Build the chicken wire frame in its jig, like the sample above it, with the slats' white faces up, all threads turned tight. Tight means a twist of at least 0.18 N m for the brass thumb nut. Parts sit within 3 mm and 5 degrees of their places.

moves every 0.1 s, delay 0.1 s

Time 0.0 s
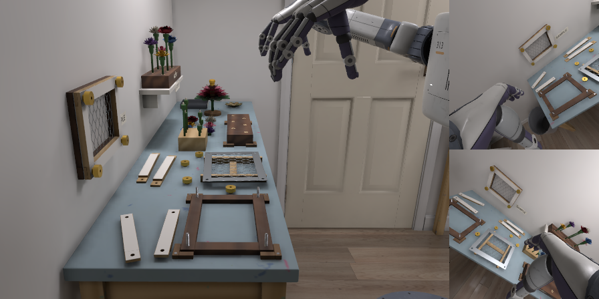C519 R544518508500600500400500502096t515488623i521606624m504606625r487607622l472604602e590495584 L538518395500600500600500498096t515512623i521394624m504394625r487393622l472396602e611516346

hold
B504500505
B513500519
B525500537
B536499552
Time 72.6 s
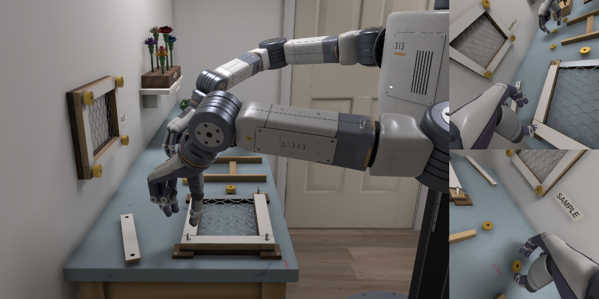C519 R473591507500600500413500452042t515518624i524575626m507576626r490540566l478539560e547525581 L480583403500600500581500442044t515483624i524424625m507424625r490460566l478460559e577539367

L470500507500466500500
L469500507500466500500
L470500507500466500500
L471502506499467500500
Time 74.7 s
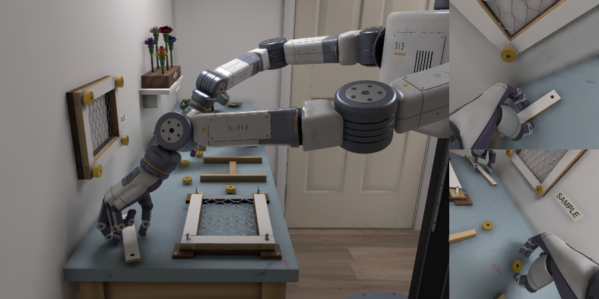C519 R473591507500600500413500452042t515518624i524575626m507576626r490540566l478539560e547525581 L456597408500600500595499530030t515476625i524431625m506431625r490460566l478460559e561538400

Lt500495500i500505500m500505500
Lt500495500i500505500m500505500
Lt500498499i500501499m500501499
Lt501491498i499503499m500503498r500500499l501500499
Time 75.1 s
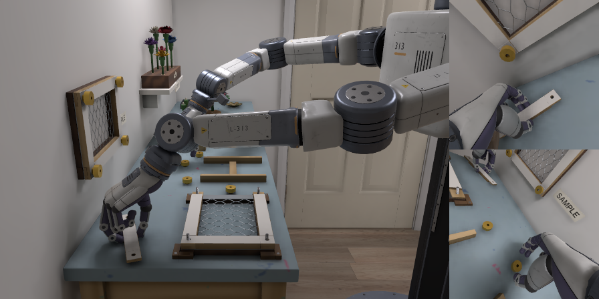C519 R473591507500600500413500452042t515518624i524575626m507576626r490540566l478539560e547525581 L456597408500600500595500530023t515473625i524435626m506435626r490460566l478460559e561538400

Lt502484495i499506498m500506497r500500497l500500497
Lt502480494i498509498m500509497l501500497
Lt502482494r500500497
Li499510497m499510496r500500497l501499498
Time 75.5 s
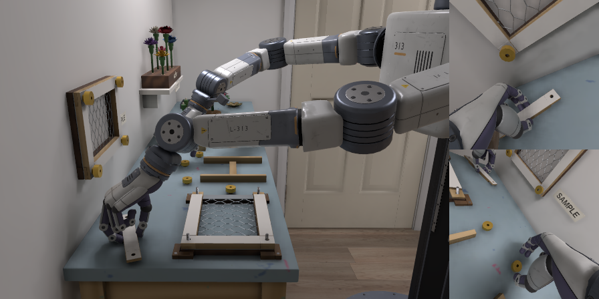C519 R473591507500600500413500452042t515518624i524575626m507576626r490540566l478539560e547525581 L456597408500600500595499530021t515471624i524435625m507435625r490460563l479460557e561538400

L500498500l500500498
L500489500r500500497l500500498
L500478500500501500500e501488489
L505469504500506501500t501482495r500500497l500499498
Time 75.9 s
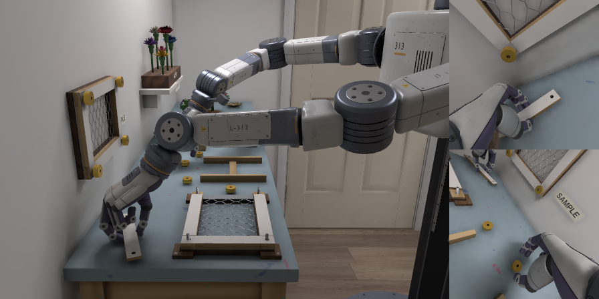C519 R473591507500600500413500452042t515518624i524575626m507576626r490540566l478539560e547525581 L456594408500600500595499530021t515472624i524436625m506436625r491460560l479460554e561535398

L512469511500513500500
L520478516500522500500
L525490521500529500500m500509497r499499499l500499498
L528498523500531500500
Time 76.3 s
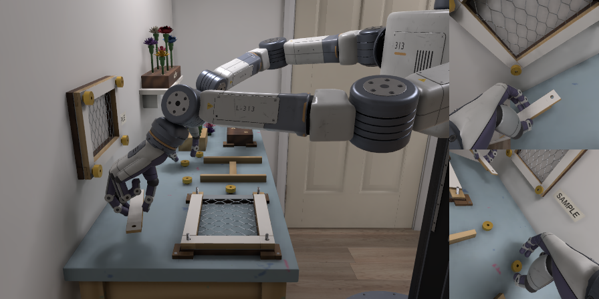C519 R473591507500600500413500452042t515518624i524575626m507576626r490540566l478539560e547525581 L462583413500600500600500506021t515472624i524436625m506436625r491460558l479459552e565535384

L528500524501532500500
L529500524501532499500r500499499e511505482
L528500524500532499500
L528500524500532500500
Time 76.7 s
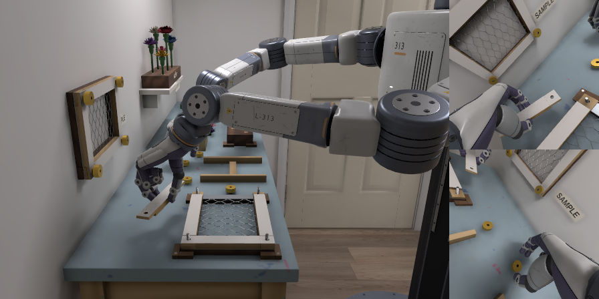C519 R473591507500600500413500452042t515518624i524575626m507576626r490540566l478539560e547525581 L473583422500600500594500466021t515472624i524436625m507436625r490459557l478458551e569537377

L528501524501532500500r500498499
L528500524501532499500
L528500523500531499500
L528500524500531500500
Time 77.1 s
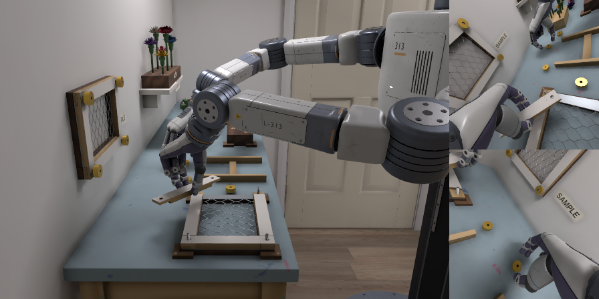C519 R473591507500600500413500452042t515518624i524575626m507576626r490540566l478539560e547525581 L487582434500600500564500423021t515472624i524436625m507436625r490457556l478458551e572541375

L528500524501532500500
L526500522501530499500e495500509
L524501521500528499500
L521502518500524500500
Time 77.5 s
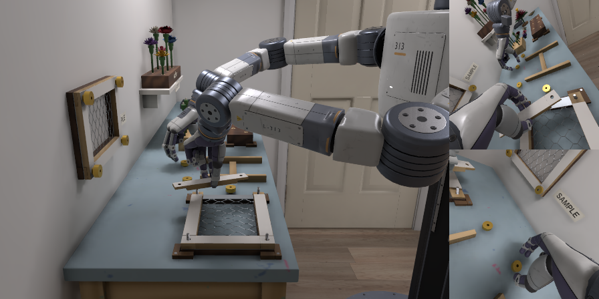C519 R473591507500600500413500452042t515518624i524575626m507576626r490540566l478539560e547525581 L498582443500600500524500403021t515472624i524436625m507436625r490457556l478458551e570542379

L517505515500519500500
L511509509500512499500
L506512504500506499500
L502509502
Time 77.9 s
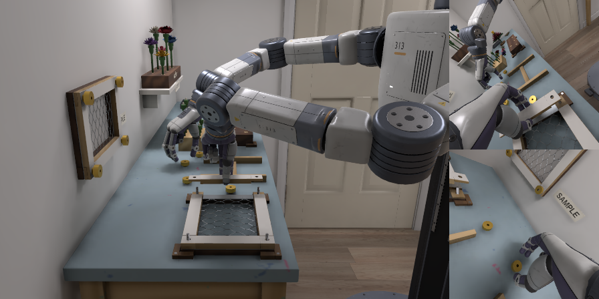C519 R473591507500600500413500452042t515518624i524575626m507576626r490540566l478539560e547525581 L505585449500600500499500400021t515472624i524436625m507436625r490457556l478458551e569544382

L500505501500501500500t503482494
L499502500
hold
hold
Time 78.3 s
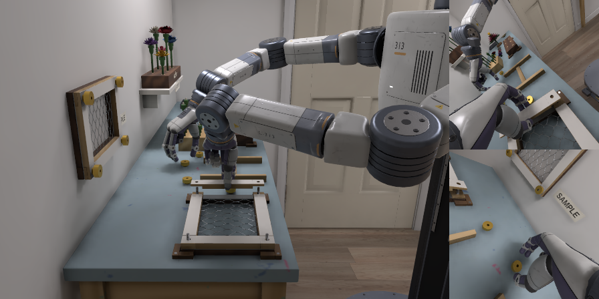C519 R473591507500600500413500452042t515518624i524575626m507576626r490540566l478539560e547525581 L505587449500600500498500400021t515472624i524436625m507436625r490457556l478458551e569544382

hold
L501500500
L501501499
L501502499
L500503499
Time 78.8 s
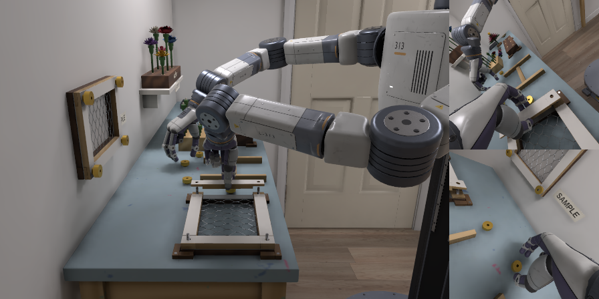C519 R473591507500600500413500452042t515518624i524575626m507576626r490540566l478539560e547525581 L505588449500600500498500400021t515472624i524436625m507436625r490457556l478458551e569545382

L500504500
L500505500
L500505500
L500505500
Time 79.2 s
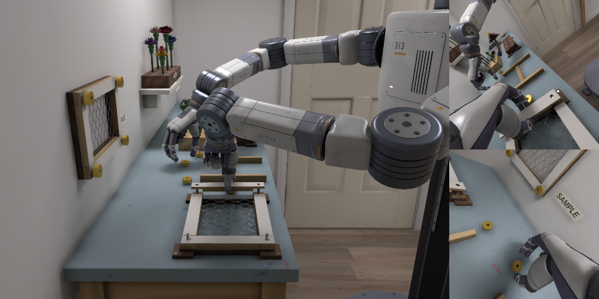C519 R473591507500600500413500452042t515518624i524575626m507576626r490540566l478539560e547525581 L505589449500600500498500400021t515472624i524436625m507436625r490457556l478458551e570546382

L500505501
L499505501
L499504501
L499504501
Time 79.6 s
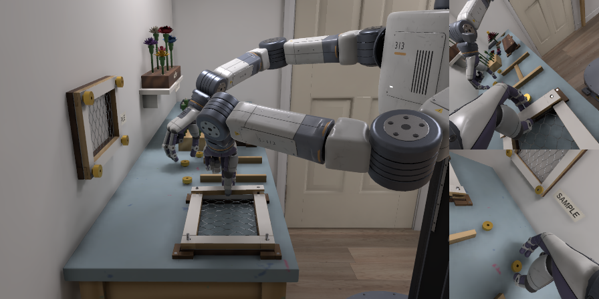C519 R473591507500600500413500452042t515518624i524575626m507576626r490540566l478539560e547525581 L505591449500600500498500400021t515472624i524436625m507436625r490457556l478458551e570547383

L500504501
L503503501
L503502500500499500500
L502503500
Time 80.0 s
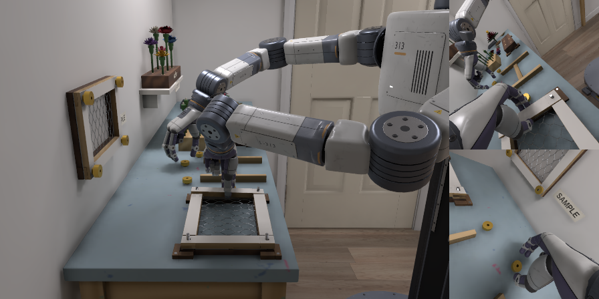C519 R473591507500600500413500452042t515518624i524575626m507576626r490540566l478539560e547525581 L505593449500600500498500400021t515472624i524436625m507436625r490457556l478458551e570547383

L501503500
L500502500
L500501500
hold
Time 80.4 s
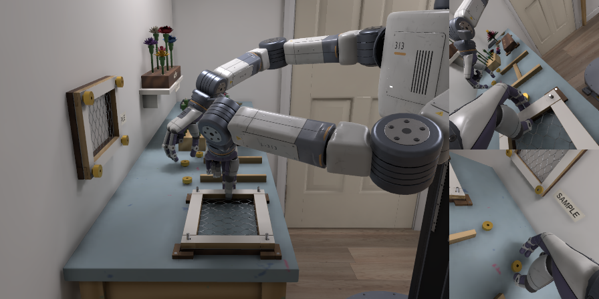C519 R473591507500600500413500452042t515518624i524575626m507576626r490540566l478539560e547525581 L505593449500600500499500400021t515472624i524436625m507436625r490457556l478458551e570548383

hold
R501488500t500499500i500501500m500501500 L500500500t501491498i499504499m499505498
R505477501500502500500 L500499500t499500500i500501500m500501500
R520475504500509500500 L500497500t500502500i500498500m500498500
R536480508500516500500 L500495500t500503500i500496500m500496500
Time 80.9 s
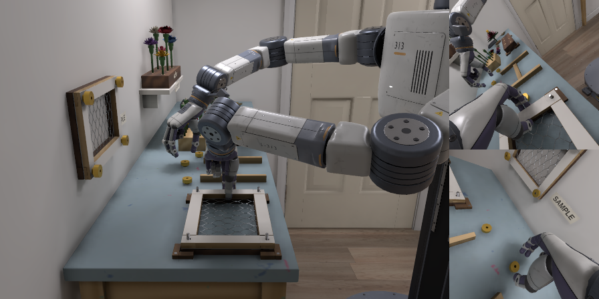C519 R475585507500600500411500454043t515518624i524576626m507577626r490540566l478539560e549522584 L505593449500600500499500400023t515474624i524436625m507436625r490457556l478458551e570548383

R546485510500521500500 L500491500t501509500i500489500m500489500r500501502l500501501
R550489511500523500500 L500487500r500504504l500502505
R546493509500522500500 L498482502500498500500t500505500i500494500m500494500r500501505l500501504
R538495507500518499500 L495480505500494500500t500501500r500501503l501502504
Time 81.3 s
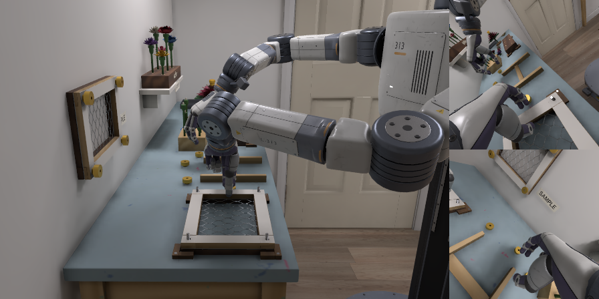C519 R494579512499600500401499483044t515518624i524576626m507577626r490540566l478539560e557521591 L505589449500600500499500400041t515482624i524425625m507425626r490459559l478460554e570545382

R527497505501512499500 L489484510500487500500r500499504l501501504e496490501
R518498504501508499500 L484491516500479500500l501501504e495493504
R510499503500505499500 L479497520500474500500r500499503e494494507
R505499501 L477500522500471500500r500500502
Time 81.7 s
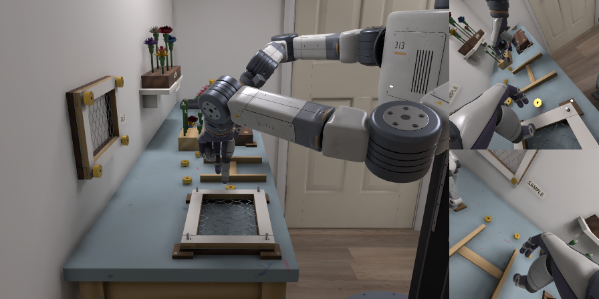C519 R505577514500600500400500500044t515518624i524576626m507577626r490540566l478539560e558521593 L500583454500600500523500403042t515482624i524425625m507425625r490459563l479461559e568542384

R502500500500501499500 L476500523500470500500
R501500500 L476499524500469501500r500501501
L476500523500470501500
L476501524500469500500r500501501
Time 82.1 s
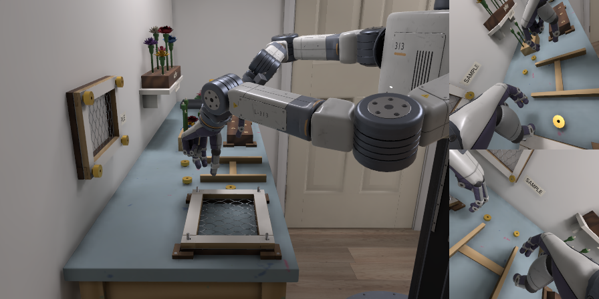C519 R506577514501600500400501502044t515518624i524576626m507577626r490540566l478539560e558521593 L490583464500600500562500422042t515482624i524425625m507425625r490459565l479461559e564540392

L477501523500470500500
L479503521500473501500
L483510516500479501500e493493527
L488517512499484501500e494492523
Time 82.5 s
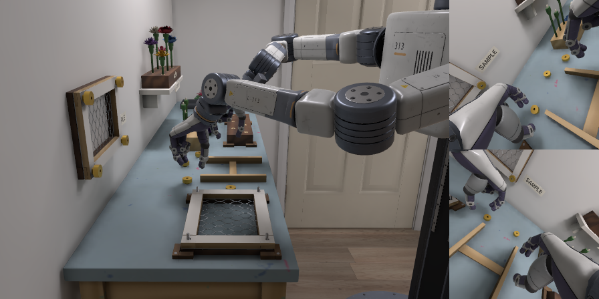C519 R506577514501600500400501502044t515518624i524576626m507577626r490540566l478539560e558521593 L480584474500600501588500453042t515482624i524425625m507425625r490460566l479461559e560537404

L493517506499491500500e498499515
L497515502500497500500e501505506
L499510500
L500505499
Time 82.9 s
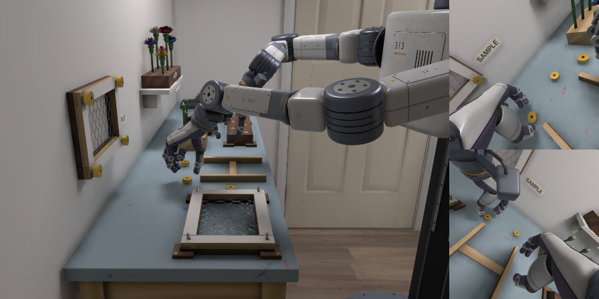C519 R506577514501600500400501502044t515518624i524576626m507577626r490540566l478539560e558521593 L478591476500600500593500464042t515482624i524425625m507425625r490460566l479461559e559538409

L501502500
hold
hold
hold
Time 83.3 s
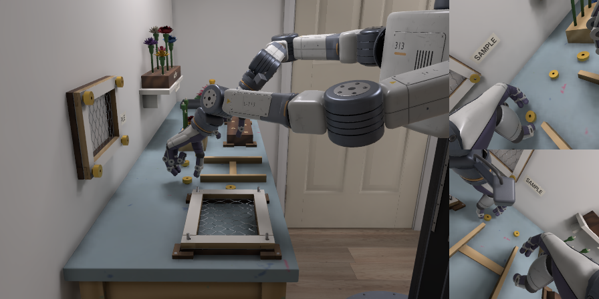C519 R506577514501600500400501502044t515518624i524576626m507577626r490540566l478539560e558521593 L478592476500600500593500464042t515482624i524425625m507425625r490460566l479461559e559538408

L500506500t500495500i500505500m500505500
L501512501
L501513501i500505500m500505500
L501509500t500496500i500505500m500505500
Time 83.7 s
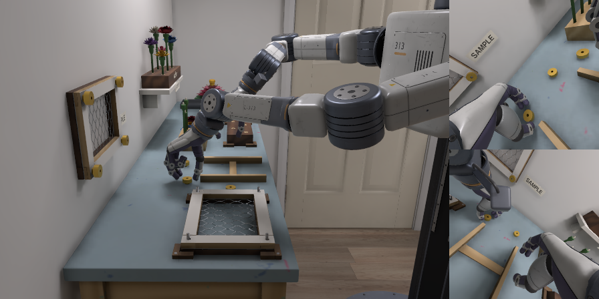C519 R506577514501600500400501502044t515518624i524576626m507577626r490540566l478539560e558521593 L478596476500600500593500464033t515478624i524430625m507430625r490460566l479461559e560540409

L500504500i500505500m500505500
Lt500496500i500505500m500505500
Lt500496500i500505500m500506500
Lt500496500i500505500m500506500
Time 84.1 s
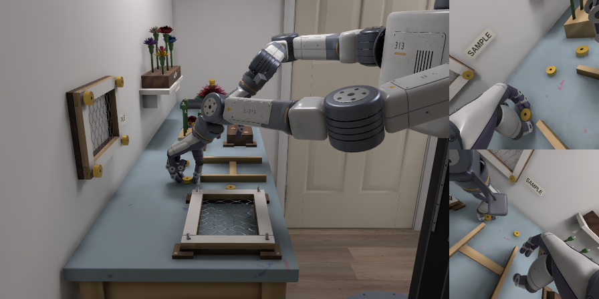C519 R506577514501600500400501502044t515518624i524576626m507577626r490540566l478539560e558521593 L478597476500600500593500464023t515474624i524436625m507436626r490460566l479461559e560540409

Lt499500500i500505500m500501500
Li500505500
Lt500498500i499501500m500502499
Lt501489498i499503499m499506498r500500499
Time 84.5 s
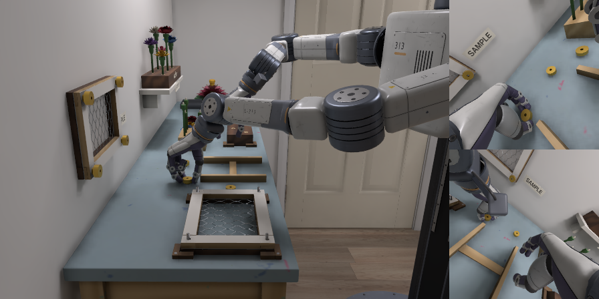C519 R506577514501600500400501502044t515518624i524576626m507577626r490540566l478539560e558521593 L478597476500600500593500464021t514475625i524440626m507437626r490460566l479461559e560540409

Lt502484496i499505498m499508497r500500497l500500498
Li499506498l501500497
Rt500501500i500499500m500499500 L500498500t502485496i499507498m500508497r500500497
L500488500m500509497r500500497l501499497
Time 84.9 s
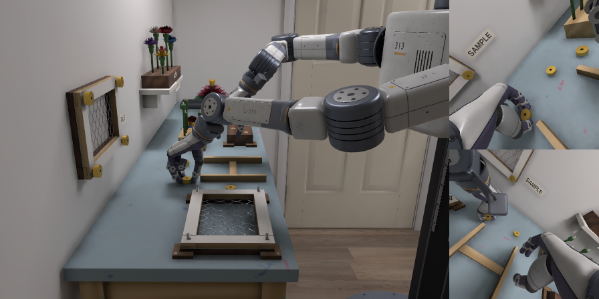C519 R506577514501600500400501502043t515518624i524576626m507577626r490540566l478539560e558521593 L478596476500600500593500464018t515472624i524440626m506438626r491460563l479461557e560540409

L501476499500499500500t501485496i498508497
L502468491500496500500t501484496r500500497l500500498
R498500500500499500500 L502466480500492500500l500500498e499482479
R488502497500495500500 L503477462500485500500t502482495m500509496r499500497l500500498e503485468
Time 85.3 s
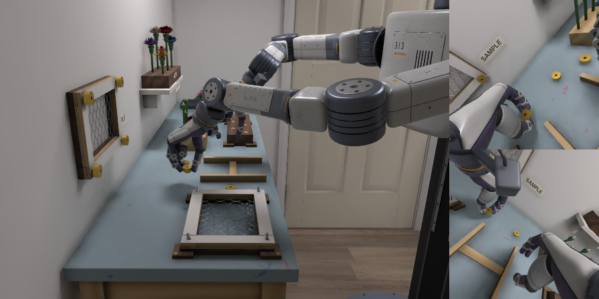C519 R506577514501600500400501501042t515518624i524575626m507576626r490540566l478539560e558521593 L479584472500600500595500469018t515472625i524440625m506439626r491460559l479461554e559535404

R477504494500489500500 L505492447500480499500r499499498l500499498
R465507492500484500500 L505500439500477499500t502480494i499509497m500510496
R455508490500480501500e488499490 L505501438500476500500r500499499l500499499
R450509490500477501500e483499484 L505500439500476500500r500499499l500499499
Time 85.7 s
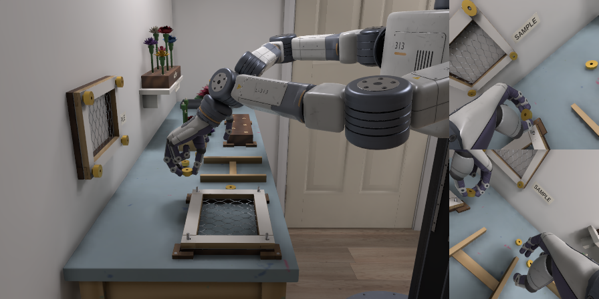C519 R492580511501600500402501480042t515518624i524575626m507576626r490540566l478539560e555521589 L481582448500600500600500502018t515472625i524441625m507439626r490459557l479460552e564534387

R449510490500476500500e480501480 L505500440500477499500
R459516492499481500500 L506500439500477499500
R472521494499487501500 L506501439499477499500r500499499l500499500
R486520497 L505500443499478500500e513498478
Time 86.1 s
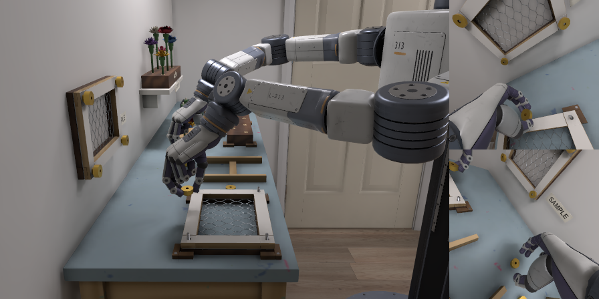C519 R475587507501600500412501453042t515518624i524575626m507576626r490540566l478539560e548523582 L483582422500600500594500535018t515472624i525441625m507438626r490458556l478459551e570534375

R495516499500498501500 L505499446500479500500e511496481
R500510500 L504501454500482500500e510498485
R501506500 L503503464500486500500e507500490
R500503500 L502507477499491500500
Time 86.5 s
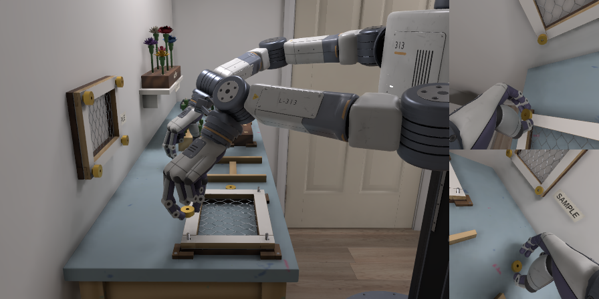C519 R473591507500600500412500452042t515518624i524575626m507576626r490540566l478539560e547525581 L485583402500600501581500559017t515472624i525441625m507438626r490458556l478458551e574533368

L501510488499495499500
L501509496
L500505499
L500502500
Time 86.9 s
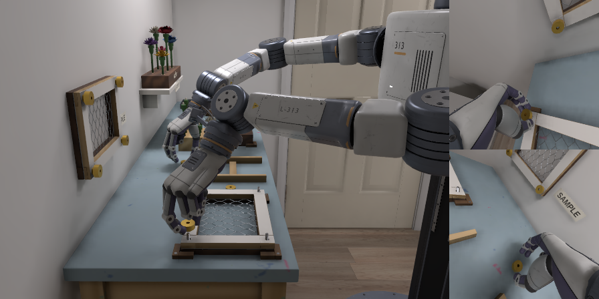C519 R473592507500600500412500452042t515518624i524575626m507576626r490540566l478539560e547525581 L485586398500600500578500563017t515472624i525441625m507438626r490458556l478458551e575535368

hold
hold
R501506501t500505500i500494500m500494500
R501512501
R501513501i500493500m500494500
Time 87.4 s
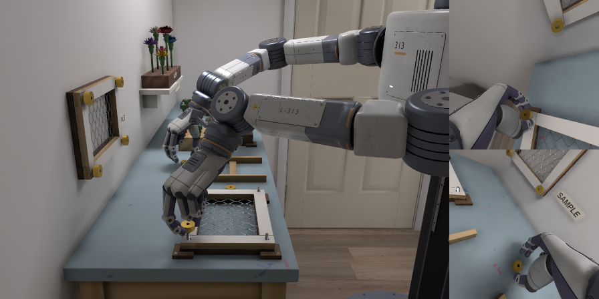C519 R474593507500600500412500452036t515521624i524572626m507572626r490540566l478539560e547526580 L486586398501600500578500562017t515472624i525441625m507438626r490458556l478458551e575535368

R500509500t500504500i500493500m500494500
Rt500504500i500493500m500494500 Lt503480494m499511495r500499500
R500501500t500504500i500493500m500494500
Rt500504500i500493500m500494500
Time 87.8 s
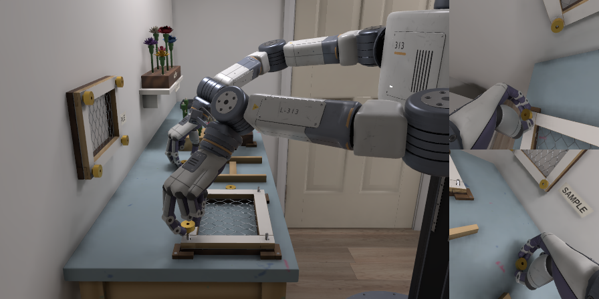C519 R473597507500600500412500452023t515526624i524563626m507565626r490540566l478539560e547527580 L485586398501600500578500562017t515472625i525441625m507439626r490457556l478458551e575535368

Rt501500500i499498499m500494499
Rt501504499i499496499m500498499
Rt501513497i499494498m499496498r500501498l501500498
Rt501520495i499491497m499494497r500500497
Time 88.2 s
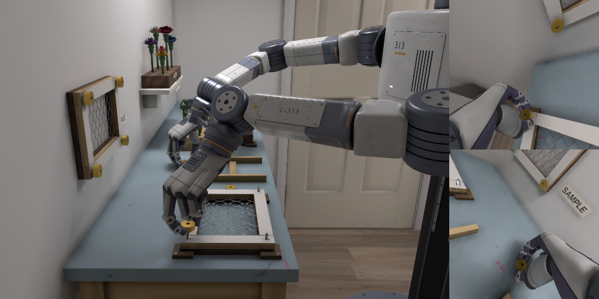C519 R474597507500600500412500452021t515525625i524561626m507561626r490540566l478539560e547527580 L486586398501600500578500562017t516472625i525441625m507439626r490457556l478458551e575535368

Rt501520494i498490496m499492496r500500497l501500497
Rt502520494i498489496m500491496r500500497
Rr500500497l501500497
R500498500m500490496r500500497
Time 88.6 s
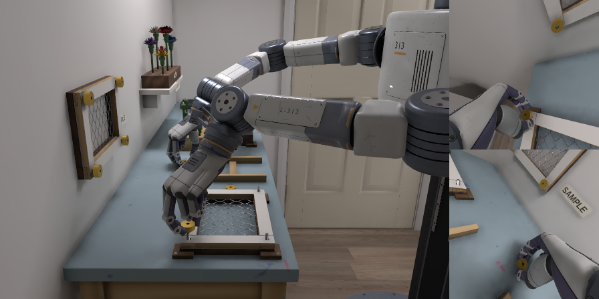C519 R474597507500600500412500452017t514528624i524559625m506562625r490540562l479539556e547527580 L485586398501600500578500562017t516472625i525441625m507439626r490457556l478458551e575535368

R500488500r500500497l500500498
R501476499r500501497l500500498
R506467493500499500500
R512466485i497490497l500501498
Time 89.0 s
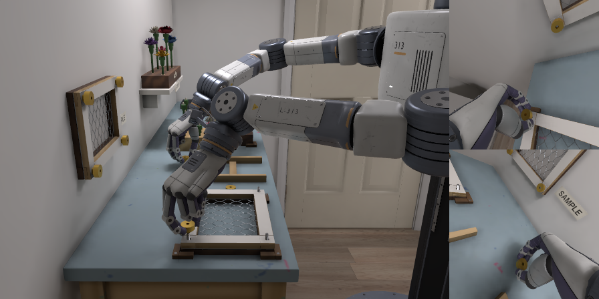C519 R474590507500600500412500452017t514528624i525559625m506561625r491540558l479539553e547524581 L485586398501600500578500562017t516472625i525441625m507439626r490457556l478458551e575535368

R523477471500498500500r499501498
R533490459500496500500
R538499454500495500500e489500486
R539500453500496499500r500502499l500501499e486501481
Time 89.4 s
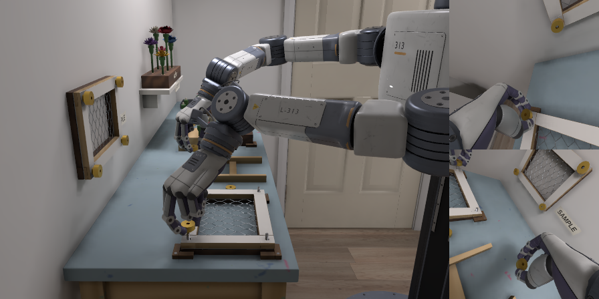C519 R485582493500600500415500448018t514528624i524559626m506562625r490541556l479540552e544522578 L486586398501600500578500562017t516472625i525441625m507439626r490457556l478458551e575535368

R539500453500496499500e484500477
R538500454500496500500e484503475
R538500455500496500500e483504470
R539500454500496499500
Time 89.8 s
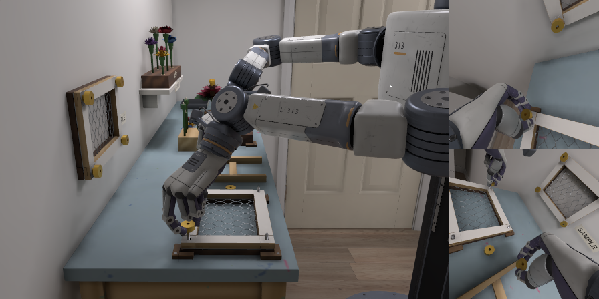C519 R502582474500600500418500443018t514528624i524559626m506562625r490543556l478541551e538523567 L485586398501600500578500562017t516472625i525441625m507439626r490457556l478458551e575535368

R537499456500496500500
R534499458500496500500
R529502465500497500500
R523504473
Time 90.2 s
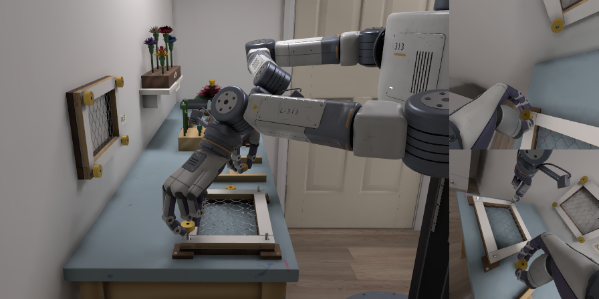C519 R517582455500600501421501438018t514528624i524559626m506562625r490543556l478541551e531526552 L486586398501600500578500562017t516472625i525441625m507439626r490457556l478458551e575535368

R515507483500498500500
R508510491
R503508497
R501505499
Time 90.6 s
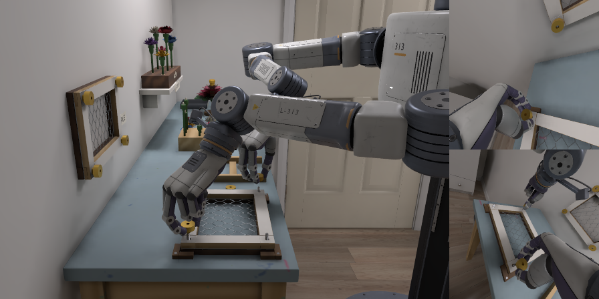C519 R523585449500600501422501437018t514528624i524559626m506562625r490543556l478541551e530528547 L485586398501600500578500562017t516472625i525441625m507439626r490457556l478458551e575535368

hold
hold
hold
R500501500
R500502499 L501501499
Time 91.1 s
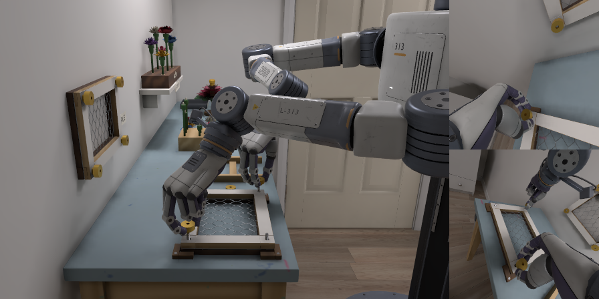C519 R523586449500600501422500437018t514528624i524559626m506562625r490543556l478541551e530528547 L486586398501600500578500562017t516472625i525441625m507439626r490457556l478458551e575535368

R500503498 L501502499
R500503498 L500503499
R500504500 L500504500
R500504500 L500504500
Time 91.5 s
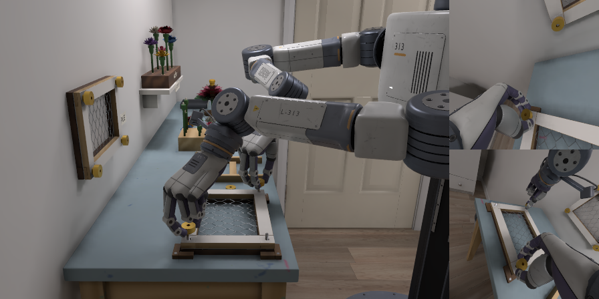C519 R523587448500600501422501437018t514528624i524559626m506562625r490543556l478541551e530529546 L486587398501600500578500562017t516472625i525441625m507439626r490457556l478458551e575536368

R500504500 L500504501
R500504500 L500504500
R500503500 L501504500
R500502500 L501503500
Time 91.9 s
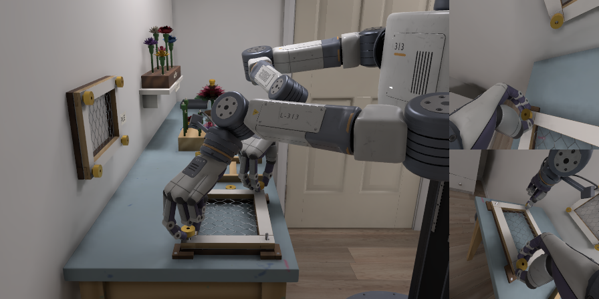C519 R523589448500600501422501437018t514528624i524559626m506562625r490543556l478541551e530530546 L486589398501600500578500562017t516472624i525440625m507439626r490457556l478458551e575536368

R500500500 L500499500
hold
Lt501480494
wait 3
R501500501500512500500 L501500501500511501500
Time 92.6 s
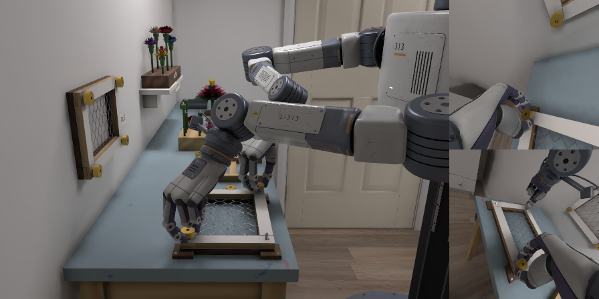C519 R523589448500600500422500437018t514527624i524559626m506561625r490543556l478541551e530530546 L486589398501600500578500562017t516472624i525440625m507439626r490457556l478458551e575536368

R501500501500525500500 L502500501500524501500
R501501500500534500500 L502500501500534500500
R500500500500539500500 L502500501500539500500
R501500501500539500500 L501500501501539500500e514496484
